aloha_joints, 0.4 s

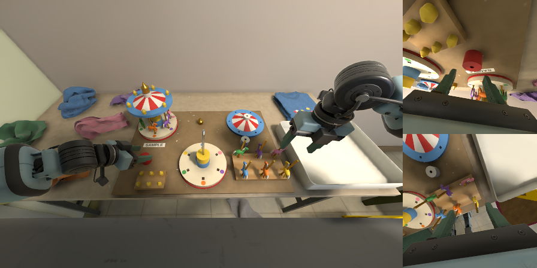R joints 126 66 -99 125 -84 89 -111, 404 -297 186, 0 1 -100, -18 -98 -1, 70. L joints 82 72 -82 130 47 -43 33, 450 233 70, 51 -39 -77, 61 79 -1, 61. Torso joints 432. Base. Head 0 51. Camera 176 0 535, 62 0 -78, 0 -100 0
[1.426, 1.256, -1.438, 2.271, 0.816, -0.749, 0.576, 0.56, 2.202, 1.148, -1.726, 2.173, -1.473, 1.550, -1.945, 0.64, 0.432, 0.000, 0.000, 0.000, 0.000, 0.898]

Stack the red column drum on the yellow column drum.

[1.417, 1.242, -1.499, 2.237, 0.745, -0.697, 0.607, 0.56, 2.204, 1.148, -1.725, 2.173, -1.471, 1.552, -1.945, 0.64, 0.431, 0.000, 0.000, 0.000, 0.000, 0.898]
